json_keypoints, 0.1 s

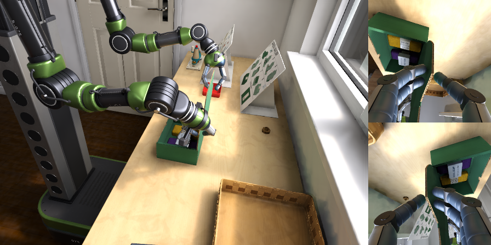R 598 -170 201, 13 57 -81, -98 22 0, 12, tips 0 -15 146, 12 13 147, -12 13 147. L 604 152 200, 11 -57 -81, 98 19 -1, 13, tips 0 16 145, 12 -14 147, -12 -15 147. Base. Camera 650 -796 698, -14 79 -60, 98 21 5
{"right": {"points": [583.2, -238.2, 298.7, 613.9, -173.1, 201.3, 583.0, -166.2, 201.4], "thumb": [0.0, -15.4, 145.7], "index": [11.5, 13.2, 147.1], "middle": [-11.5, 13.4, 147.2]}, "left": {"points": [591.8, 220.2, 297.4, 620.7, 155.0, 199.5, 588.2, 148.6, 199.8], "thumb": [0.0, 15.6, 145.5], "index": [11.5, -13.6, 147.0], "middle": [-11.5, -15.5, 146.7]}, "base": [0.0, 0.0, 0.000]}

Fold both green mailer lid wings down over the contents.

{"right": {"points": [582.9, -238.5, 298.8, 608.8, -172.2, 201.5, 587.8, -167.5, 201.6], "thumb": [0.0, -10.4, 145.7], "index": [11.5, 7.2, 147.1], "middle": [-11.5, 6.9, 147.2]}, "left": {"points": [591.6, 220.3, 297.7, 616.1, 154.1, 199.9, 593.0, 149.5, 200.1], "thumb": [0.0, 10.6, 145.5], "index": [11.5, -7.6, 147.0], "middle": [-11.5, -10.4, 146.7]}}
